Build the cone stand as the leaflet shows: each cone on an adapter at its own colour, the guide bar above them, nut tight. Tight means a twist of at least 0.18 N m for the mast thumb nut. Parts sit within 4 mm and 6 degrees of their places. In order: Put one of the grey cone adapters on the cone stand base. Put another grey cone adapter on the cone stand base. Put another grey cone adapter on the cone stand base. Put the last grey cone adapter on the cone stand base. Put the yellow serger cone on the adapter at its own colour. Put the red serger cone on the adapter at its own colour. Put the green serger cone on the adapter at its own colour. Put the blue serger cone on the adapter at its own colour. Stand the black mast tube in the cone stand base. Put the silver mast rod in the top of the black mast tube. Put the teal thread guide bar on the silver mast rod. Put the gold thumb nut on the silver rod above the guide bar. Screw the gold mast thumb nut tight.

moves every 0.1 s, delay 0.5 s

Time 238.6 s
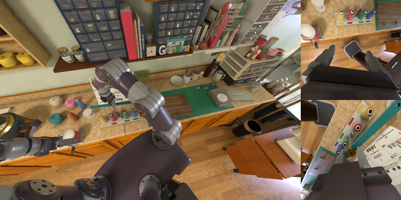C556 R423663354499600500405500530038e466560323 L389639283526590535597477488094e416534241 E462556

R501499499500481500500
R501499499
hold
R502499500500501500462
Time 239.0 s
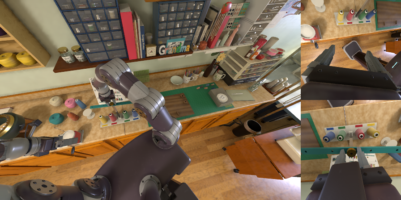C556 R423663354500600500413499450038e466560323 L389639283526590535597477488094e416534241 E462556

hold
hold
hold
R501499499500512500500
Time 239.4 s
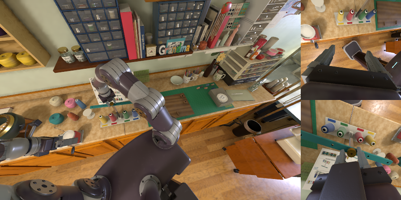C557 R423663354500600500423500436038e466560323 L389639283526590535597477488094e416534241 E462556

R501499499500533500500
R501499500501548500500
R502499500501552500500
R502499500500552500500
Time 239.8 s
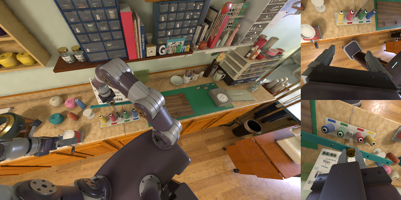C556 R423663354500600499423499436027e466560323 L389639283526590535597477488094e416534241 E462556

R502499500500552500500
R501499499500553500500
R501499499500553500500
R502499500500553500500
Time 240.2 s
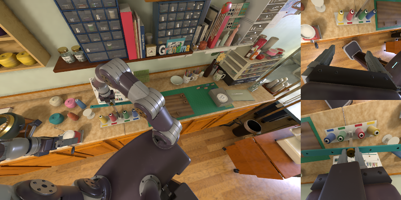C556 R423663354500600500400500495027e466560323 L389639283526590535597477488094e416534241 E462556

R502499500500553500500
R501499500500553499500
R501499500500552499500
R502499500501552500500
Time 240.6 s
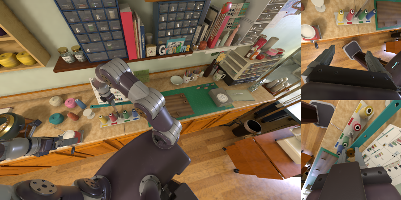C557 R423663354499600500428500569027e466560323 L389639283526590535597477488094e416534241 E462556

R502499500501553500500
R502499500500553500500
R502499500500552499500
R502499500500552499500
